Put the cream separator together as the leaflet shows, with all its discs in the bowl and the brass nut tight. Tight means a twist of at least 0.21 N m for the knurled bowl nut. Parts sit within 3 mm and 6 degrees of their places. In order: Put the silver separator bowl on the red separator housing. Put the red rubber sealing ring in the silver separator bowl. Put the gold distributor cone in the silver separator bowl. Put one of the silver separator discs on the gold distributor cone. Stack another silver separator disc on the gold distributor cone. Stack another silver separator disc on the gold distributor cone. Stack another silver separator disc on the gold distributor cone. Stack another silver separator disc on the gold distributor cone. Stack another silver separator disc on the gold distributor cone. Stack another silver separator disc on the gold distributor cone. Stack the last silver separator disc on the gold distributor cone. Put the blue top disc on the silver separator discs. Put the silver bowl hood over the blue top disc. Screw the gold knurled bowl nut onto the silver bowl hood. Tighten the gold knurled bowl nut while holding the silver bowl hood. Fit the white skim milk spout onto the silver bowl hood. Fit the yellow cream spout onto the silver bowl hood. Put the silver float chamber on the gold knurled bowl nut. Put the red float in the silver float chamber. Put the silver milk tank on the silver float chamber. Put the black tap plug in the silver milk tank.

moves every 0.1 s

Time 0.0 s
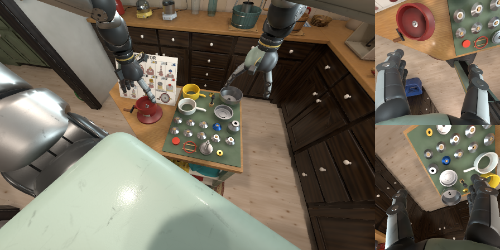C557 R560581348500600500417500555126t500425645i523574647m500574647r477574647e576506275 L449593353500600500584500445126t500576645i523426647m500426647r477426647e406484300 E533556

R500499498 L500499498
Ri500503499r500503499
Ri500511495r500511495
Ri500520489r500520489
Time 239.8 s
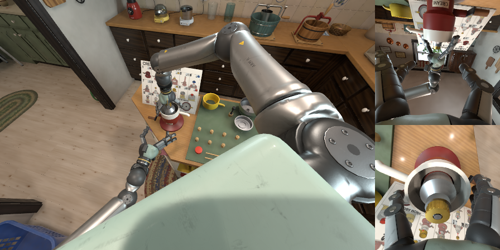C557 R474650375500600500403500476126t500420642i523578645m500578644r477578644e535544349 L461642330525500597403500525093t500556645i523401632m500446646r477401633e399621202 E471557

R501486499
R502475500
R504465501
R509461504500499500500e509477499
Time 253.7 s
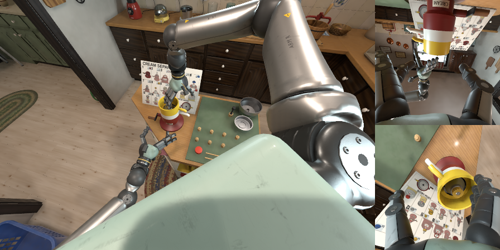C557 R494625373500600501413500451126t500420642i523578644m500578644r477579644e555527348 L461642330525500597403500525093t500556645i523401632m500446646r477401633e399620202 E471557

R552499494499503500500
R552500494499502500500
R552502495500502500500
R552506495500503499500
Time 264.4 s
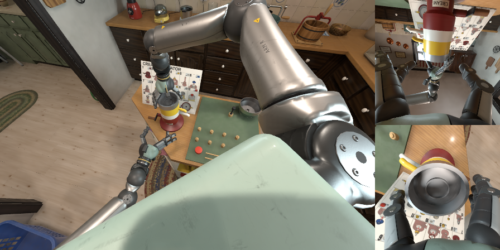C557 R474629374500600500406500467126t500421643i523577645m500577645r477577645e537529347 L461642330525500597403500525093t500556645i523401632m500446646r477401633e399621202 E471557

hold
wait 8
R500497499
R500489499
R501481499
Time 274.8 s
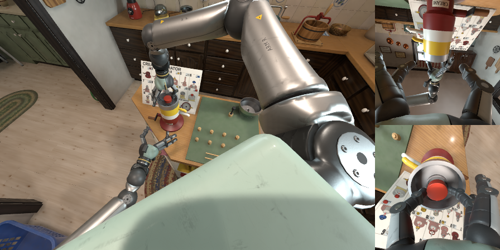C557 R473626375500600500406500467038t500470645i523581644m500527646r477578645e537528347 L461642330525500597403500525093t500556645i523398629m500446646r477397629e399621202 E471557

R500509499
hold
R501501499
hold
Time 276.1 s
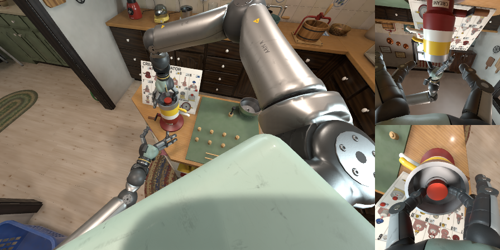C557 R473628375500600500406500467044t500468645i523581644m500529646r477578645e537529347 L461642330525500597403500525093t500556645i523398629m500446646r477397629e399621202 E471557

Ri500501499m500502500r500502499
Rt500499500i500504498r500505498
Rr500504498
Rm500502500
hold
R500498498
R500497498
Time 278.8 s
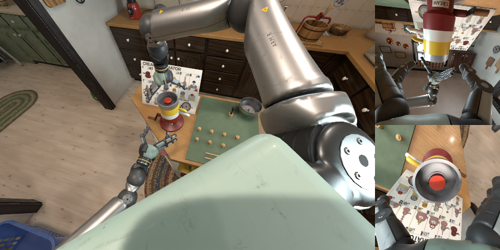C557 R473618375500600500406500467126t500398626i523601629m500600630r477601630e538523346 L461642330525500597403500525093t500556645i523398629m500446646r477397629e399621202 E471557

R513500500t500505504i500494503m500494503r500495502
R524500503t500505504i500494503m500494503
R535500505t500504504i500496502
R544500506t500504504i500499501r500500499
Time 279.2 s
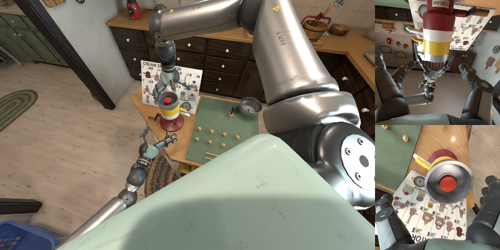C557 R483618376500600500406500467126t500403630i523593634m500593634r477596633e547523347 L461642330525500597403500525093t500556645i523398629m500446646r477397629e399621202 E471557

R550501506t500499500r500501499e540498499
R552502506t500502501i500498501m500498501r500498501
R553501506t500502501i500499500m500501500r500497501
R553502506m500501500
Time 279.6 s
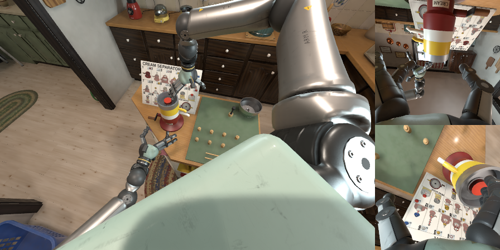C557 R505619379500600500406500467126t500405632i523592635m500592635r477594634e566523345 L461642330525500597403500525093t500556645i523398629m500446646r477397629e399621202 E471557

R552502507r500499501
R551506506i500501500e534505491
R550511506e532506490
R550514506
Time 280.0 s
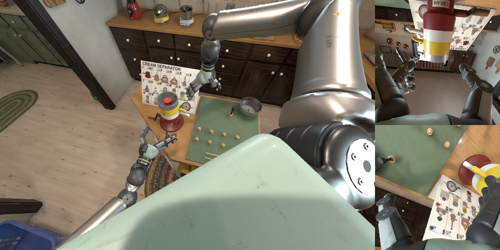C557 R527623382500600500406500467126t500406632i523593634m500593634r477593634e583526341 L461642330525500597403500525093t500556645i523398629m500446646r477397629e399621202 E471557

R549515506
R549515507
R549516507
R548516506
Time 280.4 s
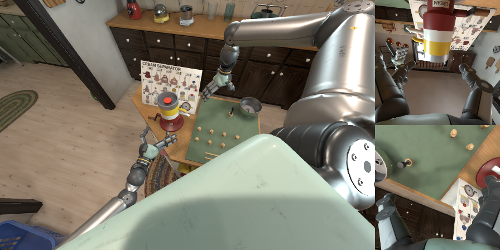C557 R549630386500600499406500467126t500406632i523593635m500593634r477593635e596532335 L461642330525500597403500525093t500556645i523398629m500446646r477397629e398621202 E471557

R548515506
R549515505e521519488
R549516506e520521488
R549516506e516515489
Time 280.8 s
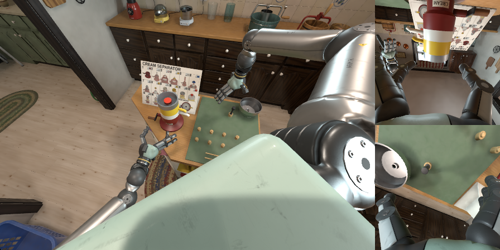C557 R571638389500600499406500467126t500406632i523593635m500593634r477593635e606540330 L461642330525500597403500525093t500556645i523398629m500446646r477397629e398621202 E471557

R549516506e512512491
R548515506e510513493
R548515506
R548515506
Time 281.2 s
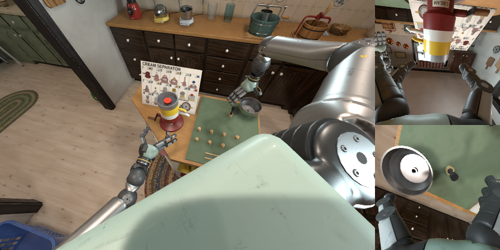C557 R592645392500600499406500467126t500406632i523593635m500593634r477593635e610545326 L460642330525500597403500525093t500556645i523398629m500446646r477397629e398621202 E471557

R546515505
R539513505e498511502
R530509504 Le500501501
R519504501e497507502
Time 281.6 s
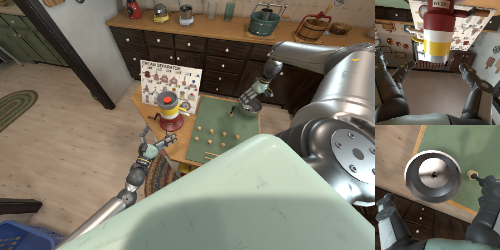C557 R610650394500600499406500467126t500406632i523593635m500593634r477593635e609548327 L460641330525500597403500525093t500556645i523398629m500446646r477397629e398620202 E471557

R507500500e498503502
hold
hold
hold
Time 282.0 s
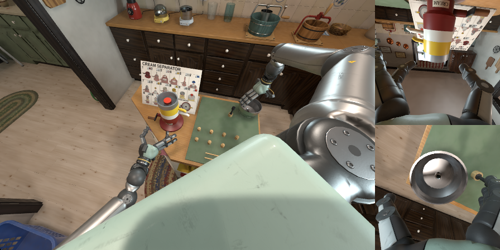C557 R612651394500600500406500467126t500406632i523593635m500593634r477593635e609549327 L460642330525500597403500525093t500556645i523398629m500446646r477397629e398621202 E471557

hold
hold
R499499498
hold
R499498498
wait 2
R499506499
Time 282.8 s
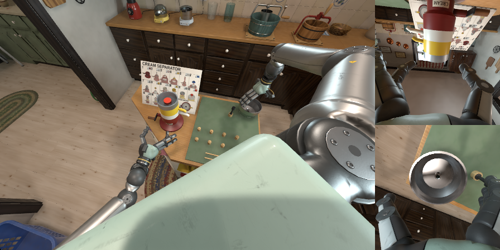C557 R612652394500600500406500467126t500406632i523593635m500593634r477593635e610549327 L460642330525500597403500525093t500556645i523398629m500446646r477397629e398621202 E471557

R499514499
R499519499
R499521499
R500519498
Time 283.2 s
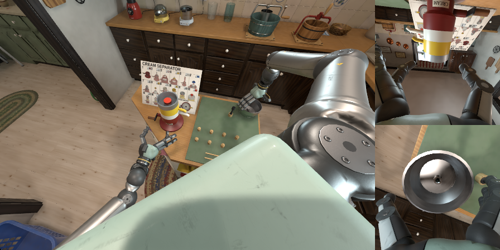C557 R611661394501600499406500467126t500406632i523593635m500593634r477593635e607552329 L460642330525500597403500525093t500556645i523398629m500446646r477397629e398621202 E471557

R500514498
R499507498
hold
hold
hold
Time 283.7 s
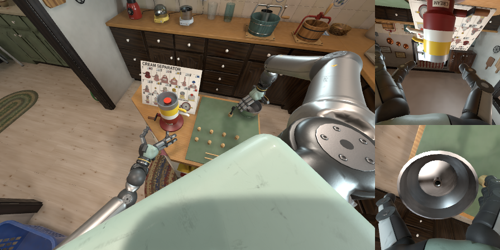C557 R611664394501600500406500467126t500406632i523593635m500593634r477593635e606554330 L460642330525500597403500525093t500556645i523398629m500446646r477397629e398621202 E471557

R500499499t500502502i500497502m500497502r500498501
Rt500505504i500494504m500494504r500494503
Rt500508507i500491507m500491507r500491506
Rt500511508i500489507m500489507r500490507
Rt500512508i500488507m500488507r500489507
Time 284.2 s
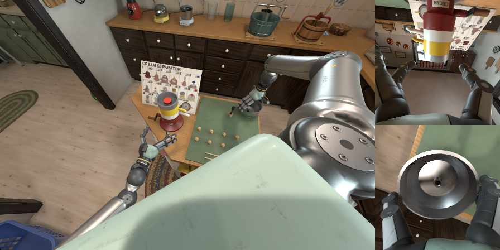C557 R611664394500600500406500467126t500412638i523584641m500585640r477585640e606554330 L460642330525500597403500525093t500556645i523398629m500446646r477397629e398621202 E471557

Rt500513507i500488506m500498501r500489507
Rt500501501i500501500r500489505
Rt500506503i500499500m500495502r500499500
Rt500516507i500493503m500489505r500495502
Rt500527509i500486505m500485506r500491503
Rt500528509i500486505m500484506r500488504
Rt500526509i500486505m500483507r500487505
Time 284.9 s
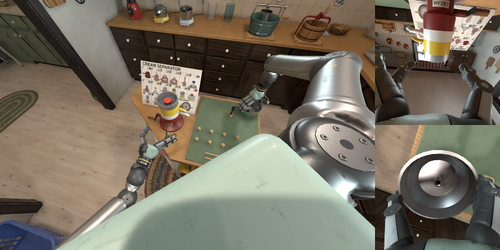C557 R611664395501600500406500467126t500419641i523579643m500583641r477579643e606554330 L461642330525500597403500525093t500556645i523398629m500446646r477397629e398621202 E471557

hold
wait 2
R500489498
R499478498
R495464499
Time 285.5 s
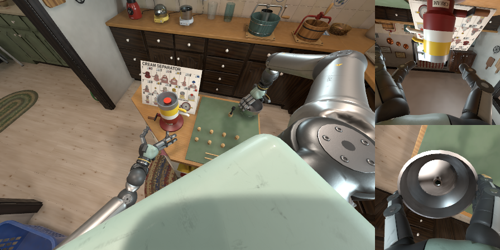C558 R611660394501600500406500467126t500419641i523579643m500582642r477579643e607552328 L460642330525500597403500525093t500556645i523398629m500446646r477397629e398621202 E471557

R491453498
R485447497
R479448495
R466458494
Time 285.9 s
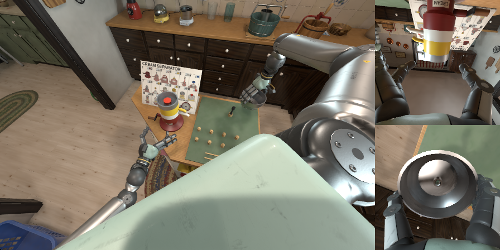C557 R605640393500600500406500467126t500419641i523579643m500582642r477579643e612547324 L460642330525500597403500525093t500556645i523398629m500446646r477397629e398621202 E471557

R455470493
R448477492e493490506
R446479491t500525509m500483507r500489504
R447479490
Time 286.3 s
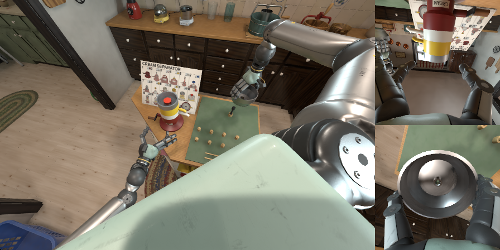C557 R585629391501600500406501467126t500419641i523579643m500582642r477579643e611543325 L460642330525500597403500525093t500556645i523398629m500446646r477397629e398621202 E471557

R447479490e486488512
R447479490e482483514
R448479491e479481515
R448480491e475479516
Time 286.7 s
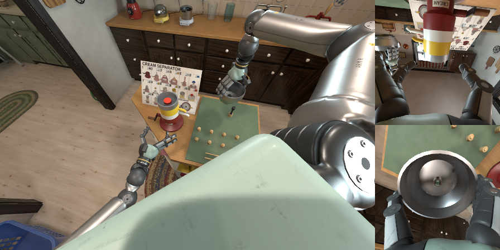C557 R562621387501600500406501467126t500418641i523578644m500582642r477579643e604537330 L460642330525500597403500525093t500556645i523398629m500446646r477397629e398621202 E471557

R447480491e473477515
R448479490e469473514
R448479490e468476513
R448479491e465476512
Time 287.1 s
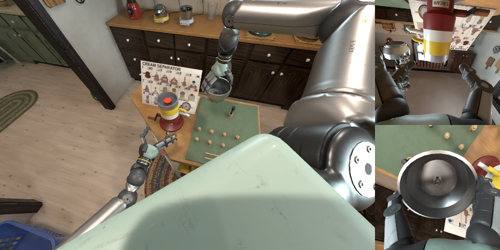C557 R539613384501600500406501467126t500418641i523578644m500582642r477579643e592526336 L461642330525500597403500525093t500556645i523398629m500446646r477397629e398621202 E471557

R448480491e462477511
R447479491e460480510
R447482490e458481508
R446487490e454480506
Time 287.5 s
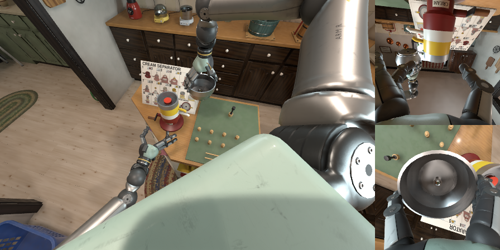C557 R516605381500600500406500467126t500418641i523578644m500582642r477579643e575517341 L461642330525500597403500525093t500556645i523398629m500446646r477397629e399621202 E471557

R445492490e453487506
R445495490e452495506
R446497491e452499505
R447498491e450501503
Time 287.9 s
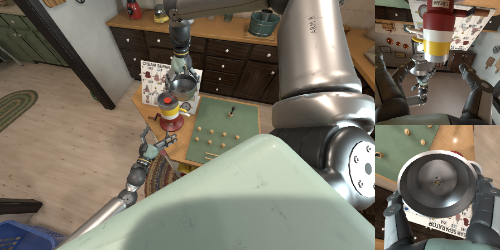C557 R492604378501600500406500467126t500418641i523578644m500582642r477579643e555513343 L461642330525500597403500525093t500556645i523398629m500446646r477397629e399621202 E471557

R451498491e454502500
R460497492e462502498
R473497494t500524508m500482507r500491504e473502498
R487498497e485502499
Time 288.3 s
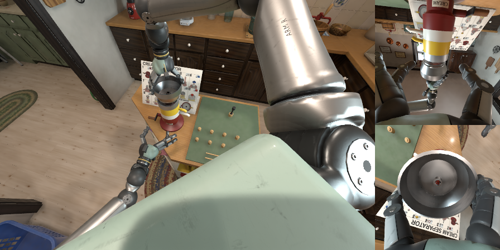C557 R475604375501600500406500467126t500418641i523578644m500582642r477579643e539514342 L461642330525500597403500525093t500556645i523398629m500446646r477397629e399621202 E471557

Re494502500
hold
hold
hold
